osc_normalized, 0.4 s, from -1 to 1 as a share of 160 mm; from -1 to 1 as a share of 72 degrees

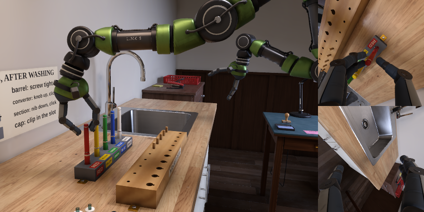R 393 -338 202, 67 -27 -70, 64 -26 72, 126, tips 0 -75 146, 12 74 147, -12 74 147. L 716 371 146, -22 -15 -96, 78 56 -27, 22, tips 0 20 146, 12 -19 147, -12 -19 147. Base. Camera 306 1034 365, 27 -94 -20, -96 -28 2

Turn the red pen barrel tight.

[0.000, 0.000, 0.000, 0.000, 0.000, 0.000, -1.00, 0.000, 0.000, 0.000, 0.000, 0.000, 0.000, 0.000, 0.000, 0.000, -0.022, 0.011, -0.001, 0.002, -0.004, 0.680, 0.63, 0.000, 0.000, 0.000, 0.000, 0.000, 0.000, 0.000, 0.006, -0.002, 0.000, 0.000, 0.000]
